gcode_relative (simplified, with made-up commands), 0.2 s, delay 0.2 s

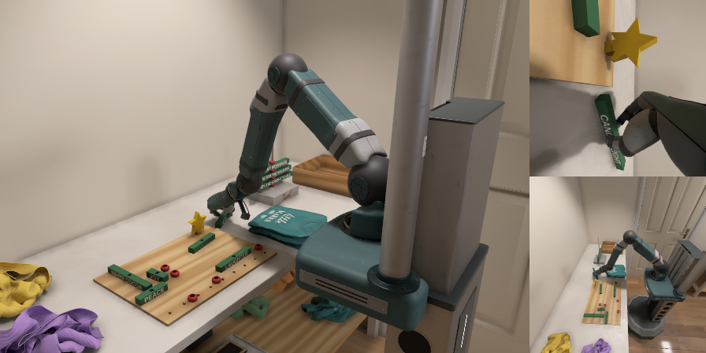R 637 -143 766, 30 -56 -77, 88 47 0, 5, tips 14 33 123, 15 61 125, 7 45 63. Base. Camera -283 837 1371, 57 -75 -33, -80 -61 0

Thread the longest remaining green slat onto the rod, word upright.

G91 G1 X-1.5 Y-8.1 Z37.9 A0.6 B0.1 C-1.3 S0.0
